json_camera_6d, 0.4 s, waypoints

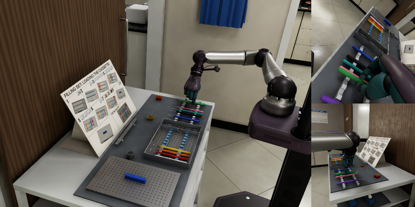R 201 -10 1543, -5 88 48, -33 44 -84, 0, tips 15 37 124, 16 58 125, 6 44 67, -10 40 59, -21 39 53. Base. Camera 1646, 5 -87 -48
{"arm": {"position": [0.201, -0.010, 1.543], "rotation": [0.943, 0.198, -0.267, -0.329, 0.439, -0.836], "gripper": 0.000, "thumb": [0.015, 0.037, 0.124], "index": [0.016, 0.058, 0.125], "middle": [0.006, 0.044, 0.067], "ring": [-0.010, 0.040, 0.059], "little": [-0.021, 0.039, 0.053]}, "base": [0.000, 0.000, 0.000]}

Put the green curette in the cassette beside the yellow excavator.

{"arm": {"position": [0.167, 0.037, 1.443], "rotation": [0.945, 0.198, -0.262, -0.323, 0.419, -0.849], "gripper": 0.000, "thumb": [0.016, 0.047, 0.121], "index": [0.018, 0.048, 0.121], "middle": [0.006, 0.044, 0.063], "ring": [-0.009, 0.041, 0.057], "little": [-0.021, 0.040, 0.052]}, "base": [0.000, 0.000, 0.000]}
